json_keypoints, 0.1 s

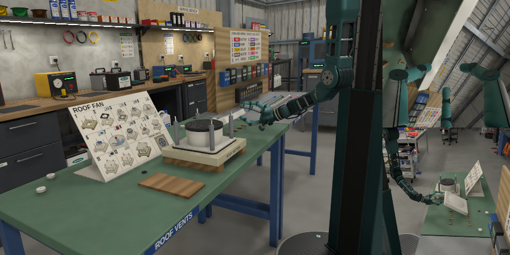R 249 -382 943, 67 -71 20, -14 15 98, 66, tips 0 -43 153, 35 20 152, -35 20 153. Base. Camera 928 851 1233, -30 -92 -26, -94 32 -6
{"arm": {"points": [168.7, -296.6, 918.6, 255.1, -388.5, 900.9, 243.1, -376.0, 984.8], "thumb": [0.0, -43.1, 153.1], "index": [34.9, 20.1, 152.4], "middle": [-34.6, 20.0, 152.6]}, "base": [0.0, 0.0, 0.000]}

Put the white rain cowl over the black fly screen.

{"arm": {"points": [170.1, -297.5, 917.9, 256.4, -389.3, 902.0, 244.6, -377.0, 983.1], "thumb": [0.0, -40.6, 152.6], "index": [31.9, 18.6, 152.0], "middle": [-31.1, 18.0, 152.2]}}
